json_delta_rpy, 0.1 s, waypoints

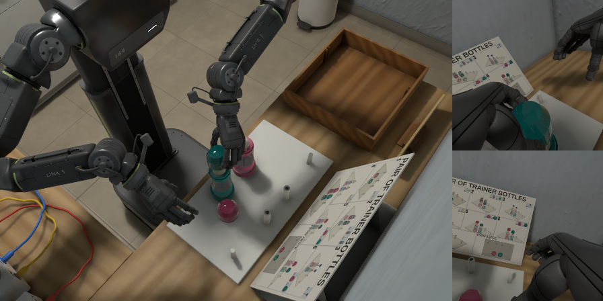R 491 -233 218, 24 42 -87, 96 -25 14, 75, tips 12 -5 105, 18 83 106, 3 83 105, -11 84 103, -23 83 88. L 470 -89 206, -15 -38 -91, -93 36 0, 46, tips 11 -11 104, 19 -69 105, 3 -70 105, -10 -65 102, -23 -65 92. Base. Camera 863 -430 1074, -38 36 -85, 76 65 -6

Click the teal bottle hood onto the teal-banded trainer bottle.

{"right": {"position": {"x": -0.2, "y": 0.8, "z": 0.7}, "rotation": {"roll": 0.5, "pitch": 0.0, "yaw": -0.4}, "grip": 0.94, "thumb": {"thumb_x": 0.1, "thumb_y": 0.0, "thumb_z": 0.0}, "index": {"index_x": 0.0, "index_y": 0.9, "index_z": 0.2}, "middle": {"middle_x": 0.0, "middle_y": -0.1, "middle_z": 0.0}, "ring": {"ring_x": 0.0, "ring_y": 0.1, "ring_z": 0.0}, "little": {"little_x": -0.4, "little_y": 1.0, "little_z": 0.1}}, "left": {"position": {"x": -0.3, "y": 0.1, "z": -0.3}, "grip": 0.39, "thumb": {"thumb_x": 3.7, "thumb_y": -44.4, "thumb_z": -17.8}, "index": {"index_x": -1.8, "index_y": 27.9, "index_z": -7.0}, "middle": {"middle_x": 0.6, "middle_y": 16.8, "middle_z": -4.2}, "ring": {"ring_x": -0.3, "ring_y": 4.6, "ring_z": -0.6}, "little": {"little_x": 0.0, "little_y": 0.1, "little_z": 0.0}}, "base": {"forward": -0.4, "left": -0.4, "turn_left": 0.0}}
